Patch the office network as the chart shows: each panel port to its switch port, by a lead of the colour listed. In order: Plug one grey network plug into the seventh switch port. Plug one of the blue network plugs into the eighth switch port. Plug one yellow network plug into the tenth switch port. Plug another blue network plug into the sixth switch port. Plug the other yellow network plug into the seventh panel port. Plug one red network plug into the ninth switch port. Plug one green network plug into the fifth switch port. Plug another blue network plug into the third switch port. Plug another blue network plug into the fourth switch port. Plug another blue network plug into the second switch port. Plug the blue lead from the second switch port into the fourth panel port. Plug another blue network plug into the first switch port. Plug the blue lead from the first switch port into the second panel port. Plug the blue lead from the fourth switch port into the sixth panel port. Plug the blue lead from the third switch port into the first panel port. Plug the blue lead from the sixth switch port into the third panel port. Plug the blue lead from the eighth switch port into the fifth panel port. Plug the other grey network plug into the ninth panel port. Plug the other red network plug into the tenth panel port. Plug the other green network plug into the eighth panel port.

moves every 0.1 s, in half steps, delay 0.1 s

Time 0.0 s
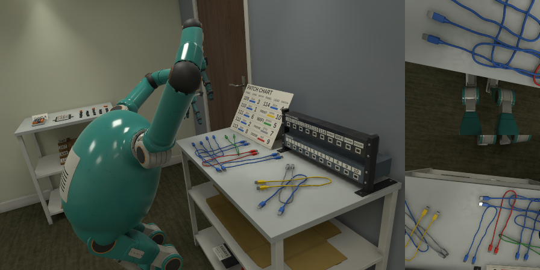C520 R494557516500600500447500585126t500425646i512574647m488574647e486530449 L477605598501600499554499416126t500575645i512426647m488426647e422559648

hold
R500494500e486488498 L500494500e504506501
R498480498e459462494 L500478500e510510502
R496462499502500498500e452444493 L498460498502500498500e514504502
R496448499e469442497 L498446498e512492498
R498442498e484446502 L500442498e511482494
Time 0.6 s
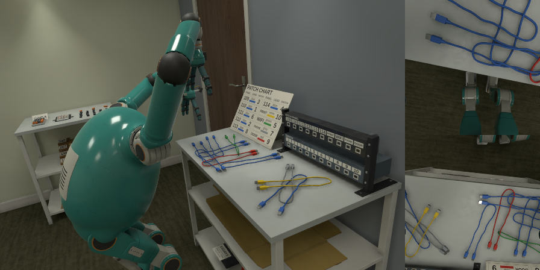C520 R493549516501600501447500585126t500425646i512574647m488574647e479520448 L476597598502600500554499416126t500575645i512426647m488426647e424559648

R500450498e490452501 L502450500500500500500e505478493
R500458500e494456499 L500458500e501478494
R500464502e496456499 L500464502e501480494
R502472502e497456496 L502474500e499482492
R507492503498500502500e502468498 L502494502498500502500e499496494
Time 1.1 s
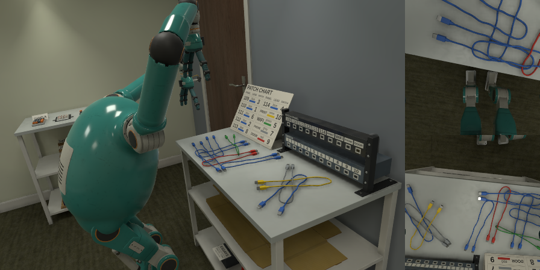C520 R493537516501600501447500585126t500425646i512574647m488574647e477507448 L476585598502600500554499416126t500575645i512426647m488426647e425554646

L502506502e502506498
R504504501 Le504510499
hold
hold
hold
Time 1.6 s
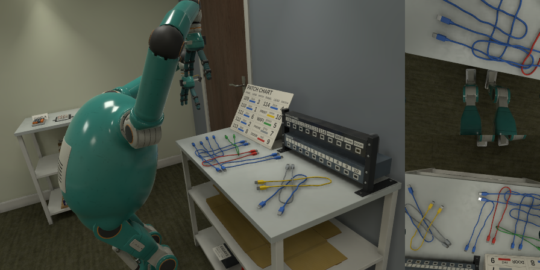C520 R494538516500600500447500585126t500425646i512574647m488574647e477506448 L477586598501600499554499416126t500575645i512426647m488426647e425555646

hold
R500500502502498502500
R498502502505496503500
R498502502507494503500e499504492
R497502505509492505500
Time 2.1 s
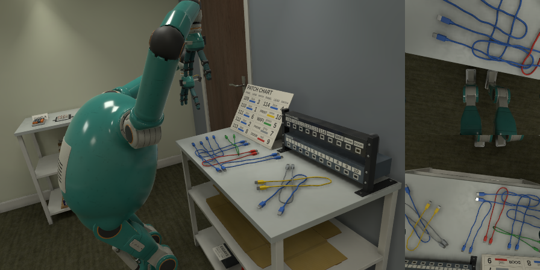C520 R494538517499600503445497583126t500425646i512574647m488574647e477506447 L477586598501600499554499416126t500575645i512426647m488426647e425555646

R495504505513490508500e496504484
R497506507516488510500
R497504509520486509500e497508478
R496504511524484509500e494508477
R494502513526482510500e496512472
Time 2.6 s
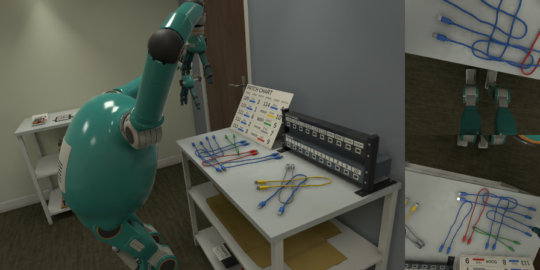C520 R492539520490598518436479574126t500425646i512574647m488574647e477508442 L477586598501600499554499416126t500575645i512426647m488426647e425555646

R494500515530480512500e500514472
R496498517534480511500e501518469
R497496519538480510500e501520465
R499492520542480510500e503522465
R499486522546482507500e505526465
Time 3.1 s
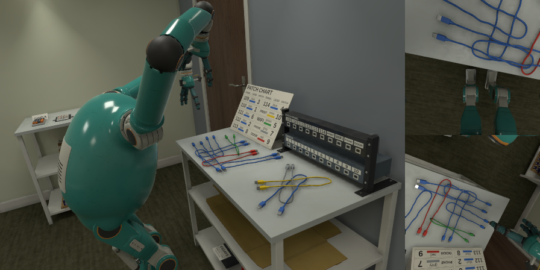C520 R491538525475585545427452549126t500425646i512574647m488574647e477513434 L477586598501600499554499416126t500575645i512426647m488426647e425555646

R504482524550484507500e507530465
R508478525554486506500e507532465
R510472525555488506500e509532464
R513468522557492504500e511536466
R519462519559496503500e511538468
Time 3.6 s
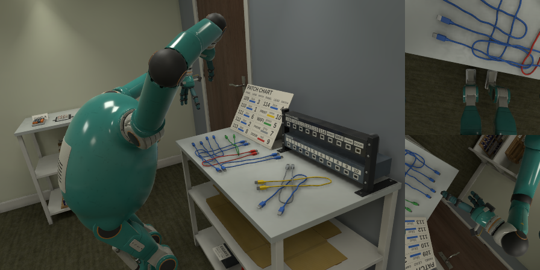C520 R493531532464553577426434511126t500425646i512574647m488574647e479521425 L477586598501600499554499416126t500575645i512426647m488426647e425555646

R523458517559500503500e512540470
R524450513557504504500e512538474
R526446508557508504500e513538476
R527442504554510506500e511534480
R526442498550512507500e512532484
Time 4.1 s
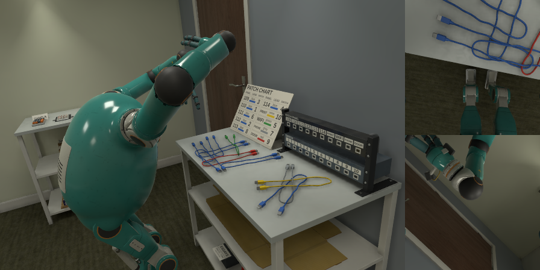C520 R500516536466505594428435478126t500425646i512574647m488574647e482531418 L477586598501600499554499416126t500575645i512426647m488426647e425555646

R530444496546514507500e510530486
R531448493542516510500e510528488
R535456493536516513500e513526490
R535462493530518514500e513524494
R538472498526520514500e516524496
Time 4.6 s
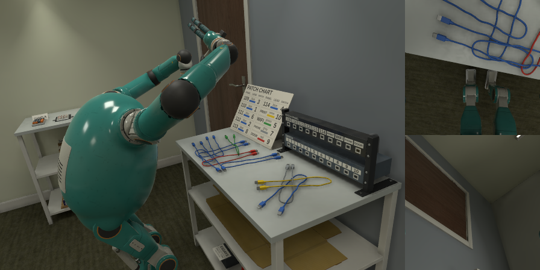C520 R508503534480470593429439465126t500425646i512574647m488574647e485537415 L477586598501600499554499416126t500575645i512426647m488426647e425555646

R539484502520518515500e518522499
R538496508513518516500e518518501
R535506515507518517500e517516504
R527518520500516516500e517514507
R522530527494512517500e519512507
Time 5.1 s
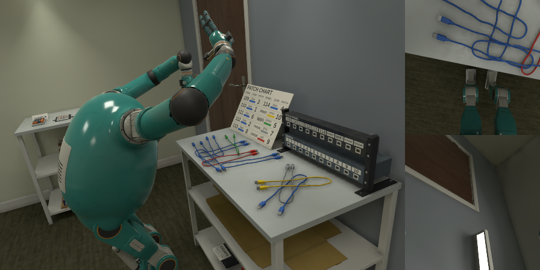C520 R519502537503457590433432470126t500425646i512574647m488574647e490544416 L477586598501600499554499416126t500575645i512426647m488426647e425555646

R511536533488510516500e520506509
R504548538482508513500e518504511
R494560541475504510500
R488576544465502507500
R484592543452500501500
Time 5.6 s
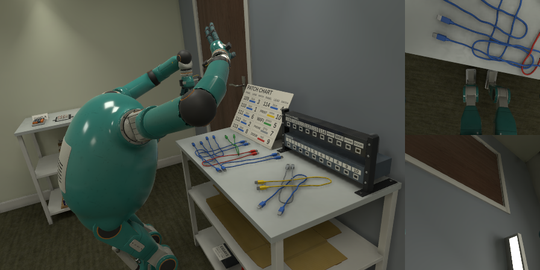C520 R520516547512476596440421488126t500425646i512574647m488574647e495545419 L477586598501600499554499416126t500575645i512426647m488426647e425555646

R483606533443496496500e514492514
R488604516442496493500e508490513
R492598501442494489500e504490512
R500592488443494486500e506492511
R504586475441492487500
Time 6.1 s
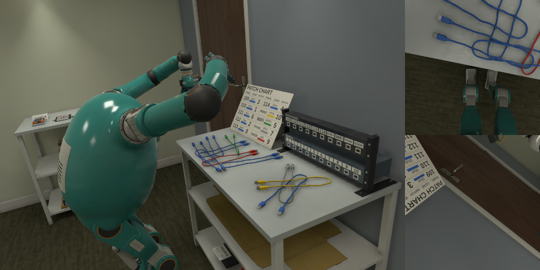C520 R517545551509527596434429526126t500425646i512574647m488574647e498543422 L477586598501600499554499416126t500575645i512426647m488426647e425555646

R507578465446492490500
R510572458448494492500
R511564452450494491500
R510556448452494491500
R508550444454492493500
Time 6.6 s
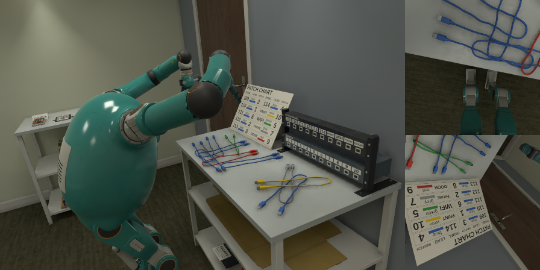C520 R520565538508567573427454550126t500425646i512574647m488574647e499541424 L477586598501600499554499416126t500575645i512426647m488426647e425555646

R505542443457492494500
R505536441459492496500e499488508
R505530441459492498500
R503522441461492498500
R502518443464492499500
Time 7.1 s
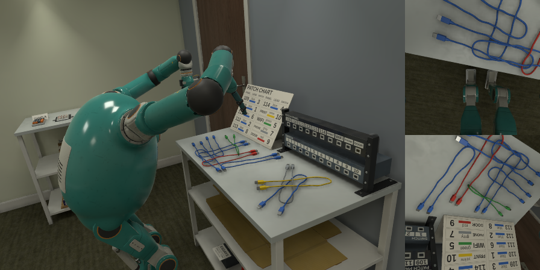C520 R521574522506590544421477558126t500425646i512574647m488574647e500540426 L477586598501600499554499416126t500575645i512426647m488426647e425555646

R502514445468492501500
R500510449470492501500
R499506452472494500500
R499502456474494502500
R500500460478494501500
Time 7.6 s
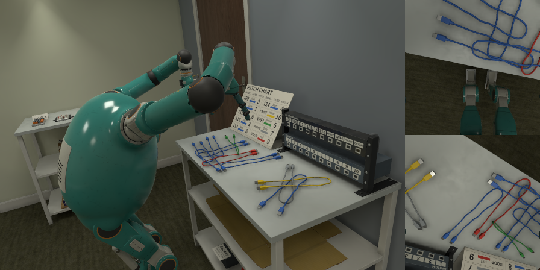C520 R520577507503598518418492556126t500425646i512574647m488574647e501539427 L477586598501600499554499416126t500575645i512426647m488426647e425555646

R501500464480496501500
R499500468482496503500
R498498474484496502500
R499498480488496502500
R500498484492498501500
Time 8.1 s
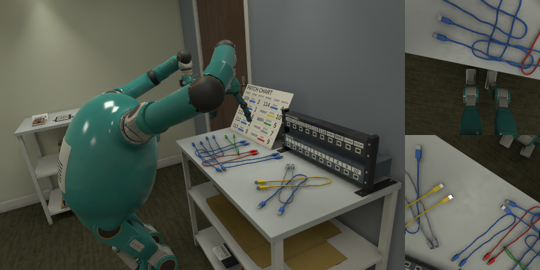C520 R520577499500600503416499554126t500425646i512574647m488574647e501538427 L477586598501600499554499416126t500575645i512426647m488426647e425555646

R500498488494500501500
R501498494496500501500
hold
R500500500
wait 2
Rt500507500i500493500m500493500 L494474515500476498500e471458506
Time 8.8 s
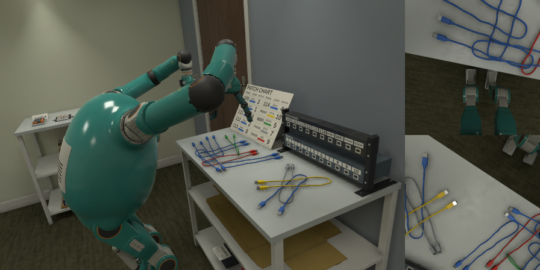C520 R520576497500600500415500553126t500425646i512574647m488574647e501538427 L477586598501600499554499416126t500575645i512426647m488426647e425555646

R498502500498498498500t500512500i500488500m500488500 L491446532499452494500e447424508
Rt500511500i500489500m500489500 L488432538499442492500e438416505
R498500500500500500500t500509499i500490499m500490499 L488436538497442492500e447438500
Rt500507500i500489500m500489500 L490436538499442490500e458458500
Rt500506500i500489500m500489500 L490438538501444492500e461458496
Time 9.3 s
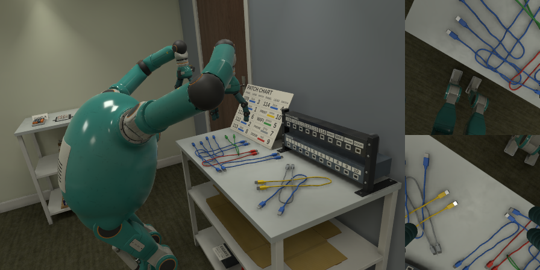C520 R520577497500600500415500553102t500439646i512558647m488558647e501538428 L474572607507600499585494447126t500575645i512426647m488426647e411538647

Rt500506500i500488500m500488500 L490430538503444491500e462450490
Rt500507500i500489500m500489500 L489434536503442491500e464452487
Rt500507500i500489500m500489500 L489440536503444493500e471456484
Rt500508500i500488500m500488500 L491434536505444493500e473452480
Rt500509500i500488500m500488500 L490438538505444493500e479458479
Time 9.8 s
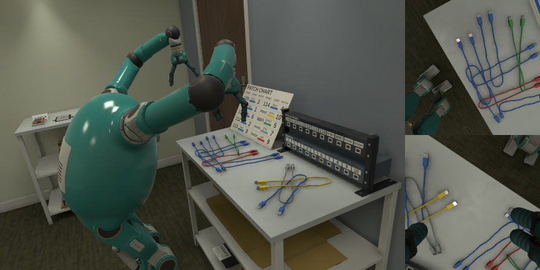C520 R520577497500600500415500553075t500449646i512541647m488541647e501538427 L471554617513599507599487498126t500575645i512426647m488426647e402525644

Rt500509500i500488500m500488500 L491440534505448493500e487466480
Rt500509500i500488500m500488500 L493462521504466497500
Rt500511500i500489500m500489500
Rt500512500i500494500m500494500
Rt500512500i500496500m500496500
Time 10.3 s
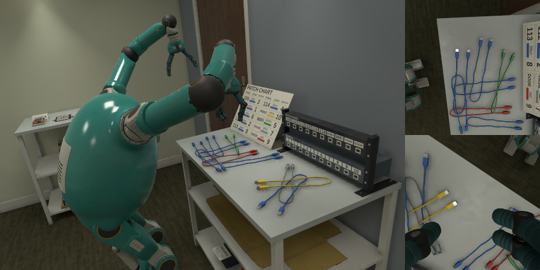C520 R520577497500600500415500553046t500462646i512525647m488525647e501538428 L470544623513598513595484528126t500575645i512426647m488426647e401520641

Rt500509500i500499500m500499500
Rt500511497i500490497m500490497 B501498500
Rt500505500i500499500m500499500 B504493501
Rt500510497i500492498m500492498 B509486503
Rt500500501i500504501m500504501 L506500499 B514479505
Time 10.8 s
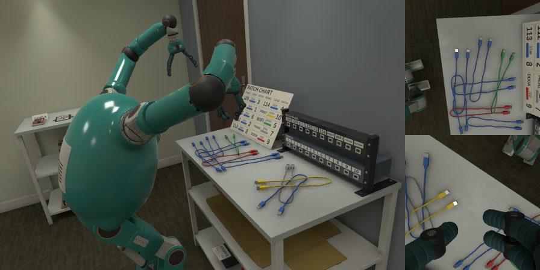C520 R520576497500600500415501553022t500478645i512517646m488517646e502538427 L470544623513598513595484528126t500575645i512426647m488426647e402520640

B518473506
B520469506
B521467506
Rt500499500 B521468506
B520470506
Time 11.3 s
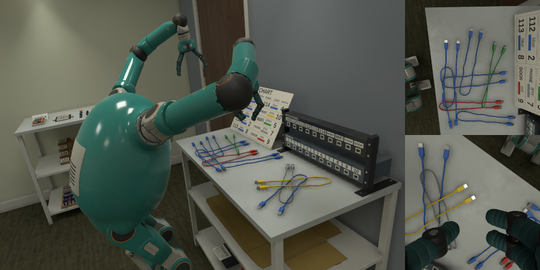C520 R539577491500600500414500551025t500479645i512521646m488521646e524538421 L486544616513598514594484530126t500575645i512426647m488426647e418520631

B517474506
B513479505
B509486503
hold
hold
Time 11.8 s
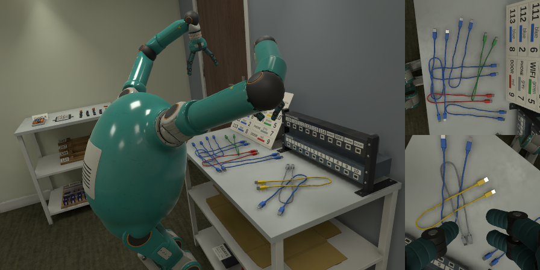C520 R553577487500600500413500549026t500478645i512521646m488521646e536538418 L497544611512598514594484532126t500575645i512426647m488426647e427520626

hold
hold
hold
hold
hold
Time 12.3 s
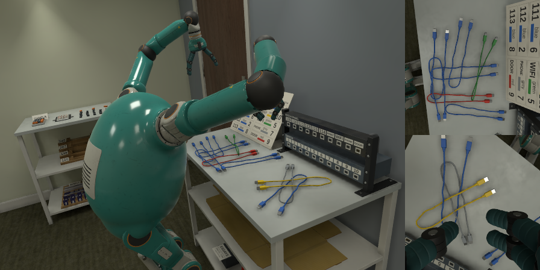C520 R552577488500600500413500550026t500478645i512521646m488521646e536538418 L497544612512598514594484531126t500575645i512426647m488426647e427520627

hold
R510518513500498500500
R522538525500494500500
R527550530500492500500
R527552532502492500500
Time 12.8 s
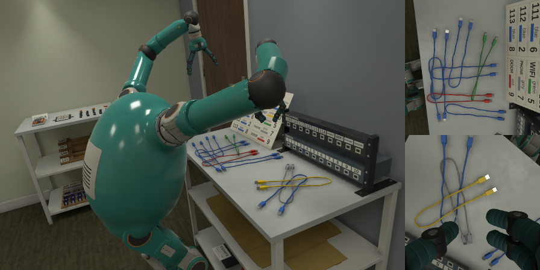C520 R555582491500600500412500547026t500478645i512521646m488521646e538538421 L497544612512598514594484532126t500575645i512426647m488426647e427520627

R527554534502492500500
R530556536502492500500
R532560538502490500500
R535564541502490500500
R537568545502490500500e527504546
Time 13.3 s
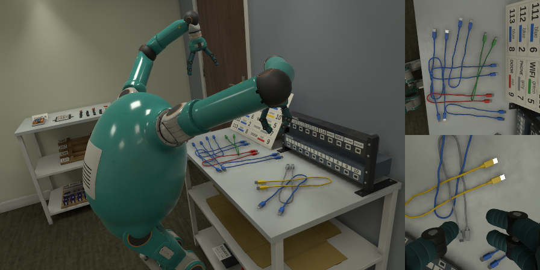C520 R562596500500600500408500540026t500478645i512521646m488521646e543539428 L497544612512598514594484532126t500575645i512426647m488426647e427520627

R539572547502488500500e528506552
R542576550502488500500e530516554
R545582554502488502500e534526562
R549584559504486499500e533530568
R552586561504486499500e532534576
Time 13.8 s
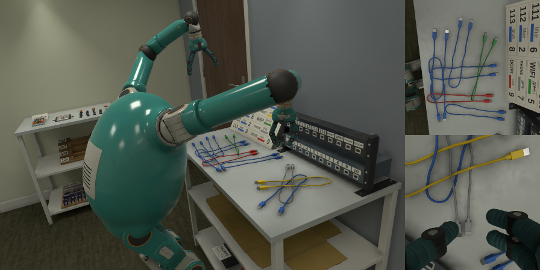C520 R575619515498600501404498529026t500478645i512521646m488521646e554544447 L497543612512598514594484531126t500575645i512426647m488426647e427520627

R554580565502486500500e527538585
R554566565502486500500
R535540541
R512512514
R500498502502500498500
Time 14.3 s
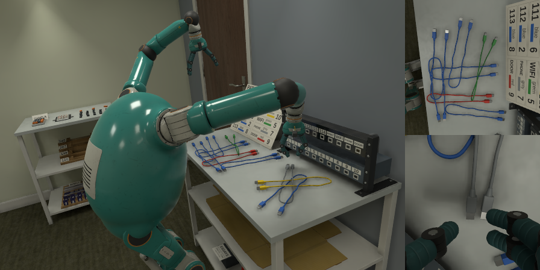C520 R587635529498600502402497519026t500478645i512521646m488521646e558553463 L497544612512598514594484532126t500575645i512426647m488426647e427520627

hold
hold
R502500500
hold
R502498500
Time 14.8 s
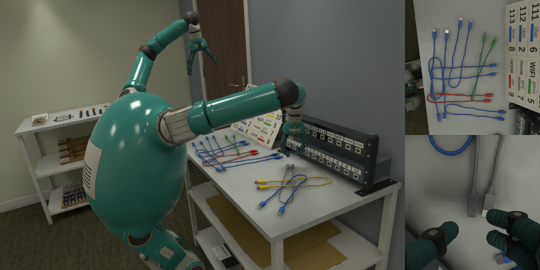C520 R587635529498600503402498518026t500478645i512521646m488521646e558552463 L497544612512598514594484531126t500575645i512426647m488426647e427520627

hold
hold
hold
R508516515500508500500t500505500i500495500m500495500
R516530528500514500500
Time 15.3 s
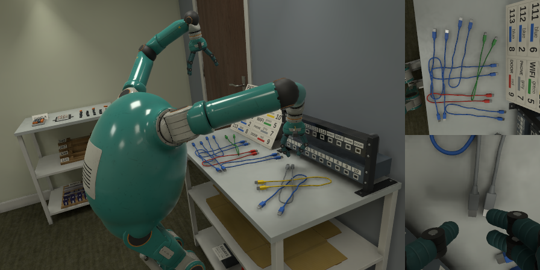C520 R587635529499600503402498519026t500478645i512521646m488521646e558552463 L497544612512598514594484532126t500575645i512426647m488426647e427520627

R517534532500516500500t500501500i500499500m500499500
R517530530500514500500t500508497i500494498m500494498
R511530521500510500500t500501500i500499500m500499500
R506530511500506500500t500507498i500495499m500495499
R503528506t500511496i500491497m500491497
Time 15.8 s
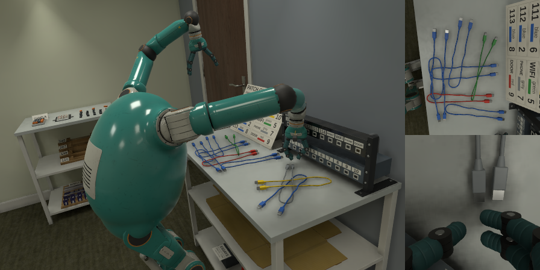C520 R591645536498600503405498531013t500485644i512515646m488515646e559560473 L497544612512598514594484532126t500575645i512426647m488426647e427520627

R502524502t500513494i500489496m500489496
R498516498t500505497i500495498m500495498
R494506499t500492503i500506502m500506502
R494500499t500485506i500512504m500512504
R496498499t500487505
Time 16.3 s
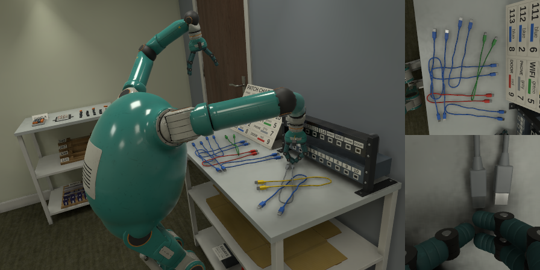C520 R590649536498600503405498531008t500488643i512512645m488512645e560562473 L497544612512598514594484531126t500575645i512426647m488426647e427520627

R496498499t500490502i500509501m500509501
R493500497i500505500m500505500
R493500491e499488492
R494500485t500499500i500501500m500501500
R495500481
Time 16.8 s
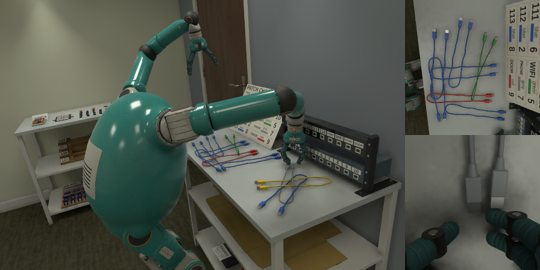C520 R589648535499600503405498531026t500478645i512521646m488521646e560560472 L497544612512598514594484532126t500575645i512426647m488426647e427520627

R495502481
R495500481t500504499i500498500m500498500
R495500481t500507498i500495499m500495499
R495500481t500511496i500492497m500491497
R493500483t500498501i500501501m500500501
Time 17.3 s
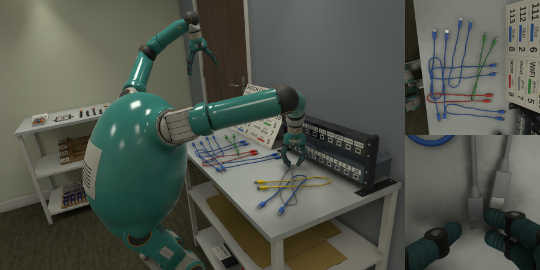C520 R587648529499600503405498531015t500485643i512516645m488516645e560559466 L497544612512598514594484532126t500575645i512426647m488426647e427520627

R493502481
R495504483i500505503
R498504488500502500500i500503501m500502500
R499502496
R498502500500500500500
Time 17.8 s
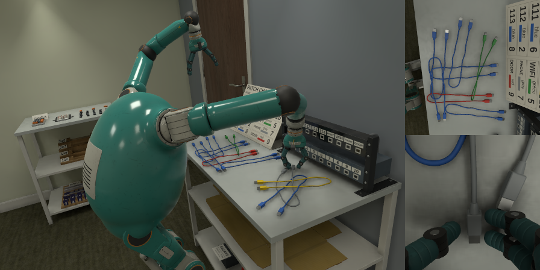C520 R586649526499600503405498532023t500480645i512520647m488519647e559558462 L497544612512598514594484532126t500575645i512426647m488426647e427520627

Rt500504500i500495499m500496500
R500500500t500505500i500494499
Rt500505500i500494500m500495500
Rt500505500i500495500m500495500
Rt500505500i500495500m500495500
